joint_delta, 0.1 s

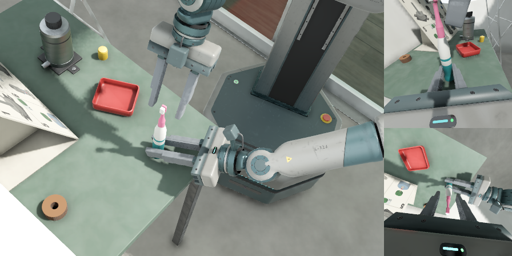R joints 88 52 -82 117 -107 89 -113, 624 -275 160, 34 -2 -94, 5 100 0, 52. L joints 83 0 -122 66 31 22 -124, 653 -280 30, 4 -93 -36, -100 -5 0, 26. Torso joints 653. Camera 1134 -122 933, -53 -9 -84, -37 92 13

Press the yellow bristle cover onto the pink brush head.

R494582508590505514550500 L500500500500500500500474
